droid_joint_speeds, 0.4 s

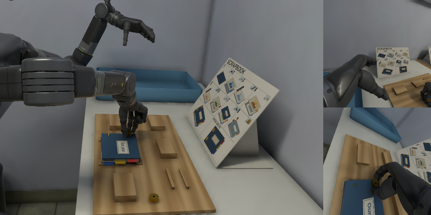R joints 121 42 -115 109 100 -39 3, 496 -79 50, 0 0 -100, 50 86 -1, 32, tips 14 23 124, 23 70 125, 6 70 126, -10 40 66, -22 39 59. L joints 65 43 3 101 76 -87 39, 548 283 292, 21 -72 -66, -96 -3 -28, 96, tips 15 12 123, 21 -106 124, 4 -106 125, -13 -107 122, -28 -104 102. Torso joints 182. Base. Camera 405 -1064 521, 18 92 -36, 98 -16 10

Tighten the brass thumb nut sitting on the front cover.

[-0.55, -0.18, 0.67, -0.71, 0.93, -0.99, -2.26, 0.67, 0.000, 0.000, 0.000, 0.000, 0.000, 0.000, 0.000, 0.000, 0.000, 0.000, 0.000, 0.000, 0.000, 0.000, 0.000, 0.00, 0.00, 0.00, 0.00, 0.00, 0.00, 0.00, 0.00, 0.000, 0.000, 0.000, 0.000, 0.000, 0.000, 0.000, 0.000, 0.000, 0.000, 0.000, 0.000, 0.000, 0.000, 0.000, 0.000, 0.000, 0.000, 0.000]
